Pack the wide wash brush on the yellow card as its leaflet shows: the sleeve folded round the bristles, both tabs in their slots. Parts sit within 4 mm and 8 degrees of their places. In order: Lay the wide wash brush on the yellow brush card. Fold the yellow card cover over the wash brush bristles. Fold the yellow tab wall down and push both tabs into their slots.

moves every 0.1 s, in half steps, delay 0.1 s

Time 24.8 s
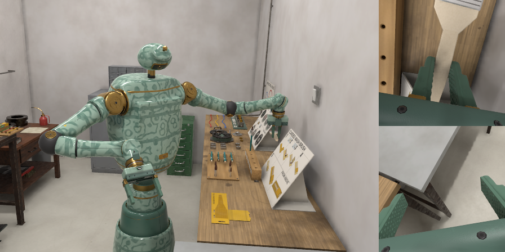C515 R466643526540565436415500447100e372601553 L627630713502599513599499487021e563596736

R507504493508500504500 L483392475498498501500e512418514
R506504494508500504500 L470412460497490499500e508432509
R507506496509500506500 L455440441498478501500e503442508
R506506498510500508500 L442472425498468501500e502460503
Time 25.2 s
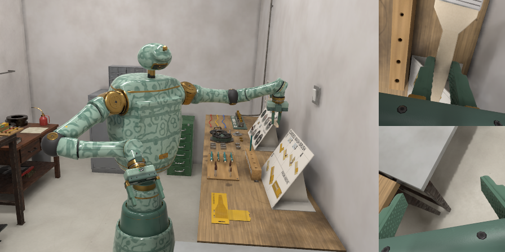C515 R467644524538570440415500447100e374602552 L621612705502599513600499494021e564580738

R506506498510500508500 L434496417498464501500e504482495
R506506498512500507500 L431510412498462501500
R506506501512500507500 L431510412498462501500
R506508501513500508500 L432510411497460502500
